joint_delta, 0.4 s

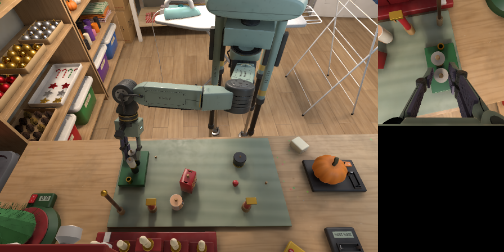R joints -5 110 88 86 93 91 -83, 744 -355 969, 40 1 -92, 3 -100 0, 34. Torso joints 614. Camera 1089 -25 1651, -59 -18 -78, -23 97 -4

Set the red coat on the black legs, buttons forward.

R502509493490492509508501
